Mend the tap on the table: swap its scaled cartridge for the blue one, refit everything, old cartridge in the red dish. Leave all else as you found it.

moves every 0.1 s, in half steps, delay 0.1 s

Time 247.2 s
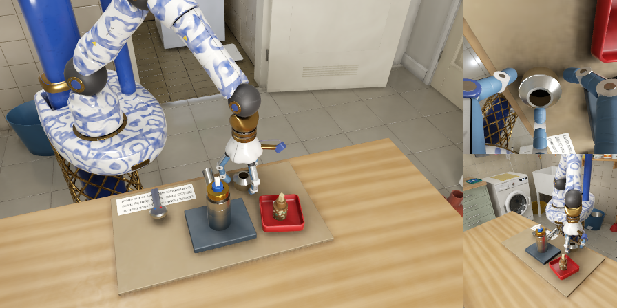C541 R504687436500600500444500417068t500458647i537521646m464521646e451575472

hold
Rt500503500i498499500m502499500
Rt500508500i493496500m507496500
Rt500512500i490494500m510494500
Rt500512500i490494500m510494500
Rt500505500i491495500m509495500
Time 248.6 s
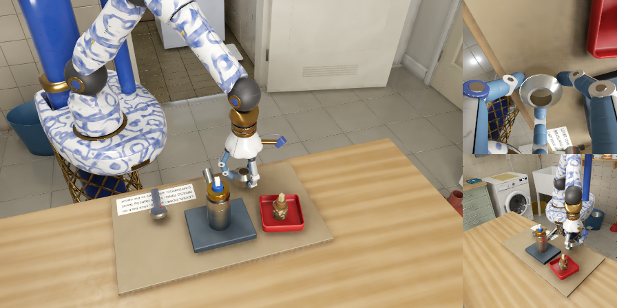C541 R504681436500600500446500416048t500469646i528517647m473516646e449572473

R497402494500436500500
R495400489500422500500
R491404477500410500500
R485412464498404500500
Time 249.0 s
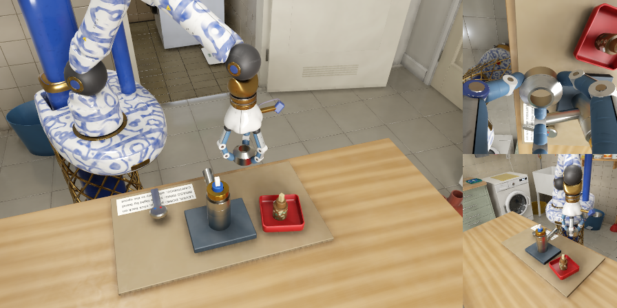C541 R503660434501600500489500401048t500469646i528517647m473516646e439566472

R477426446498400500500
R469438431500400500500
R466458420500404500500
R463476412498410500500
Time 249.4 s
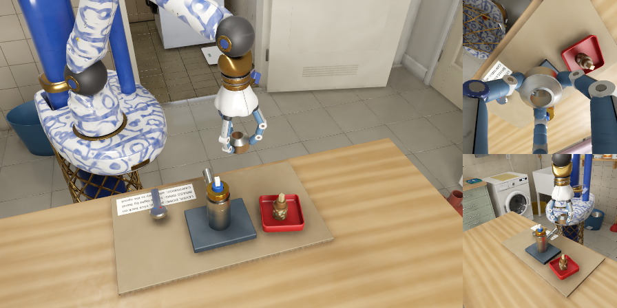C541 R498643423500600500559500419048t500469646i528517647m473516646e433564468

R461492410498422500500
R463506414500436500500
R475530441500458500500
R488550471498478498500
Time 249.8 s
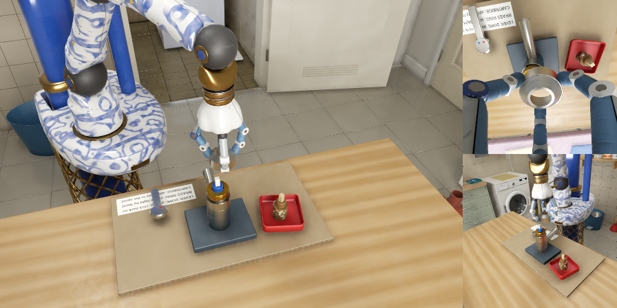C541 R490641404500600501594500466048t500469646i528517647m473516646e431567458

R497552492
R500542498
R500524500
hold
